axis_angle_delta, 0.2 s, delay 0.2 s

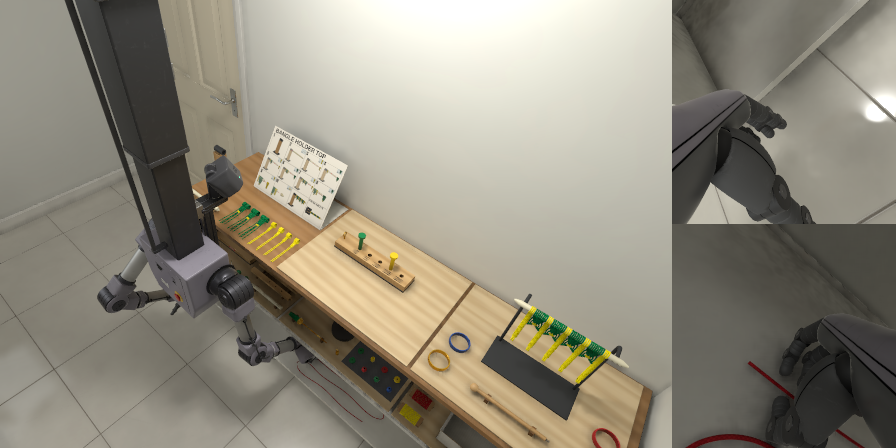R 364 -344 82, 0 0 -100, 100 6 0, 11, tips 16 28 108, 22 64 109, 5 43 75, -11 40 66, -27 38 59. L 44 294 201, -39 5 -92, -92 4 39, 96, tips 15 12 123, 26 -105 124, 5 -106 125, -16 -106 122, -40 -102 103. Base. Camera -446 -991 2012, 58 43 -69, 65 -76 7

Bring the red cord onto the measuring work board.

right position: 0.0 0.0 -0.2; rotation: -0.53 0.83 0.16 0.1; gripper: 0.6; thumb: 0.0 0.4 0.1; index: 0.0 -0.4 0.1; middle: 0.0 0.0 0.0; ring: 0.0 0.0 0.0; little: 0.0 0.0 0.1
left position: 0.0 0.0 0.0
base: 0.0 0.0 0.0
